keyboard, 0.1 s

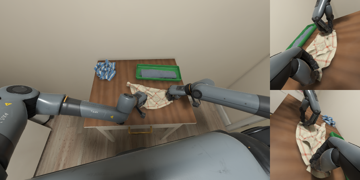R 226 616 340, -4 100 2, -88 -5 47, 0, tips 15 42 124, 24 49 124, 6 49 125, -13 47 121. L 40 619 303, 3 100 3, -56 5 -83, 0, tips 18 -43 121, 24 -57 124, 6 -57 123, -13 -55 121. Base. Head -13 56. Camera 1436, 0 83 55, 100 0 0

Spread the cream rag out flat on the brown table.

R> r4 L> a1 r4 middle 0 1 0
